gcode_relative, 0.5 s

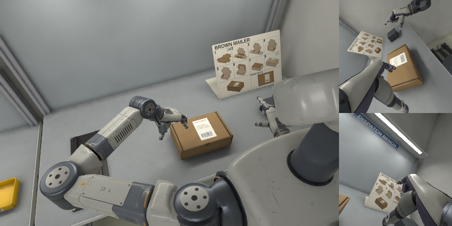R 421 -230 174, 86 -3 -51, 50 -17 85, 71, tips 15 -12 123, 15 105 124, 6 44 74, -10 41 66, -21 39 60. L 464 144 159, 1 -1 -100, -21 98 -1, 96, tips 15 13 123, 24 -106 124, 6 -106 125, -10 -40 66, -21 -39 60. Base. Camera -62 303 868, 65 -18 -74, -33 -94 -5

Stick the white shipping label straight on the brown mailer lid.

T2 G91 G1 X6.0 Y76.8 Z12.2 A-0.2 B0.1 C6.6 S96.0
